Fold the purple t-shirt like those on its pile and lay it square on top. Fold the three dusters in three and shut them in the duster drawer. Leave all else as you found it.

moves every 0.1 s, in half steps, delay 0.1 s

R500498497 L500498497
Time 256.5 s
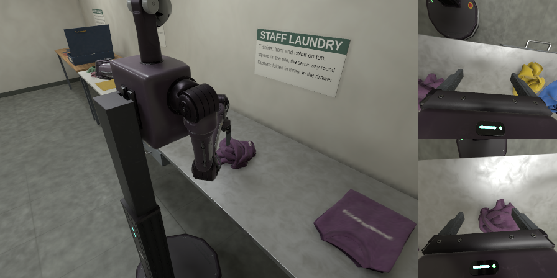C532 R506668512500600500435500576110e490646429 L431673566500600500435500576110e362582553

R515494495508498494500
R538486490516498485500
R551482486521496479500
R554480486525496477500
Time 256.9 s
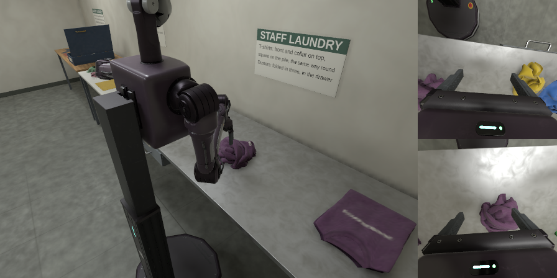C532 R512666511508599507435499576110e492647425 L431673566500600500435500576110e362582553

R554480486525496477500
R553480488524496478500
R554478489522494477500
R554478489524494476500
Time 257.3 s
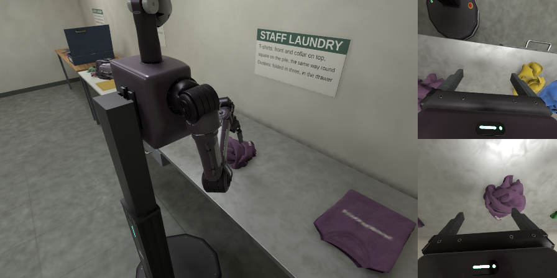C532 R524662508524594526432498573110e500647413 L431673566500600500435500576110e362582553

R554478489525496477500
R553478488524496478500
R554476486525496477500
R551476486525496477500
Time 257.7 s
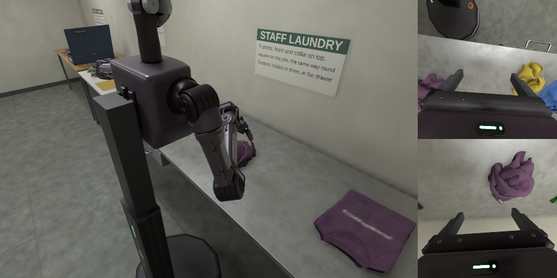C532 R536657506539582542429498570110e510642399 L431673566500600500435500576110e362582553

R550474488524496478500
R552474489524494478500
R550476488525494477500
R550476485525496477500e577404466
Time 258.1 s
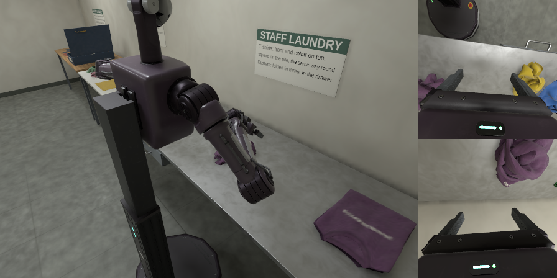C532 R547652504550565558426498567110e530627384 L431673566500600500435500576110e362582553

R554474483522496477500e540432471
R551474483522496477500e515458473
R536480486518498482500e504476480
R515490492e501492493
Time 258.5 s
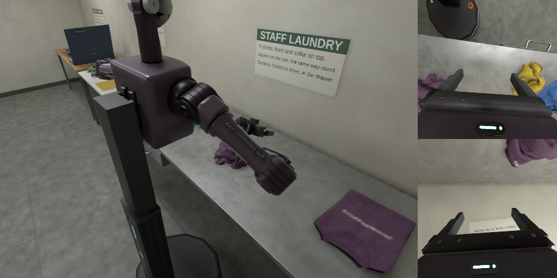C532 R558646501557545569423500564110e540611377 L431673566500600500435500576110e362583552

hold
R500500500500500500500
hold
hold
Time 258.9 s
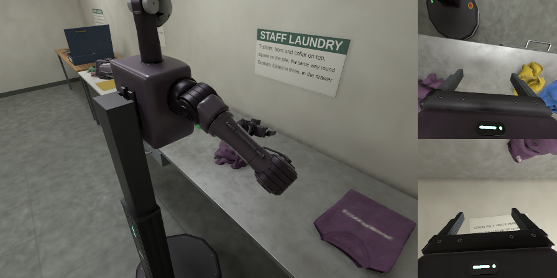C532 R559646500558542569423500564110e541610376 L431673566500600500435500576110e362582553

R513492488507496495500
R535480472516488490500
R550472461520482489500
R554470459522480487500
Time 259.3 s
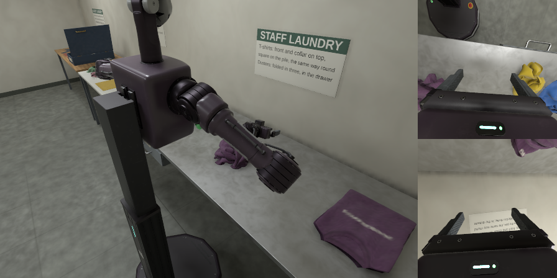C532 R564643497556534576420499560110e541604371 L431673566500600500435500576110e362582552

R554472459523482486500
R552470461523482486500
R538476472515486489500
R515488486507494495500
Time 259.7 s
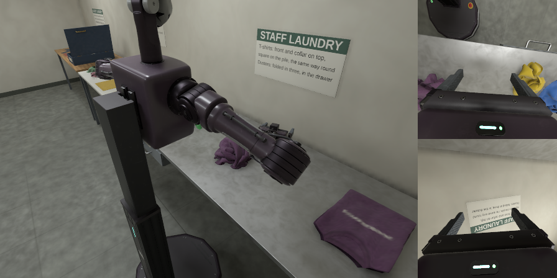C532 R576637488547516587412500548110e541589363 L431673566500600500435500576110e362582553

hold
hold
R498500499
hold
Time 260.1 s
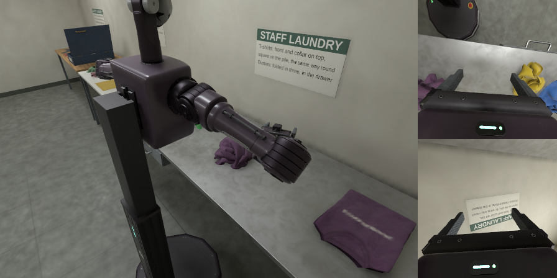C532 R576636488546514588411500547110e540587363 L431673566500600500435500576110e362582553

R504500493499502502500
R523502467489506509500
R541506443479508519500
R547506433473510522500
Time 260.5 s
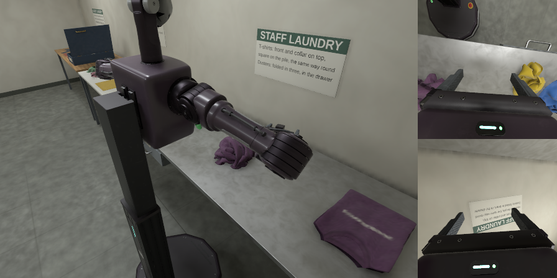C532 R580637483548521585413498549110e540583361 L431673566500600500435500576110e362582553

R547506433475512523500
R547506433475512523500
R547506433473512522500
R547506430472512523500
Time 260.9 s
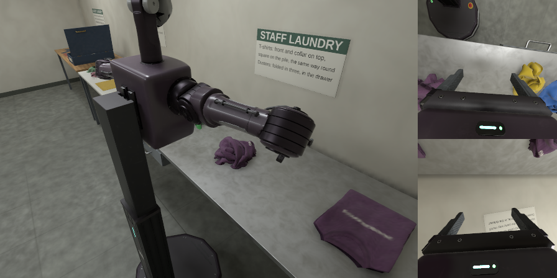C532 R591639468549545575418493557110e537565358 L431673566500600500435500576110e362582553

R547508430473512525500
R547506430475512523500
R544506430473512522500
R543506429473512522500
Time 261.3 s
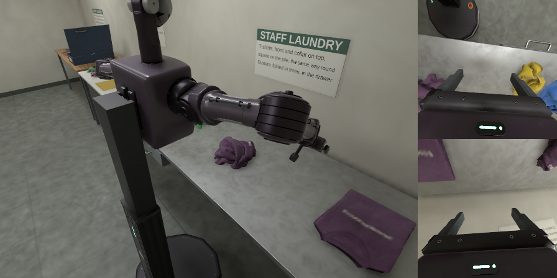C532 R601640453544567559426491566110e533556357 L431673566500600500435500576110e362582553

R544504430473512522500
R544504430472510523500
R543504429473512525500
R543504429475512523500
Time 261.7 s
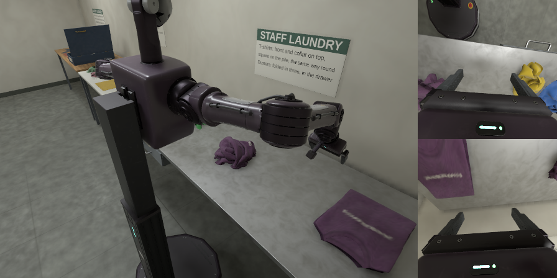C532 R611641438535584541433492574110e535559358 L431673566500600500435500576110e362582553

R539504433475512520500
R526506448480508517500
R513506466487504512500
R509502474489504509500
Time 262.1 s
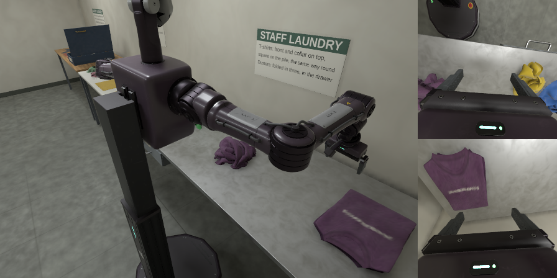C532 R619642425525593525440494580110e542577362 L431673566500600500435500576110e362582552

R508500478489502506500e522522530
R509502481489502506500e520498525
R511500478491504508500e520482523
R513500479492504506500e517478520
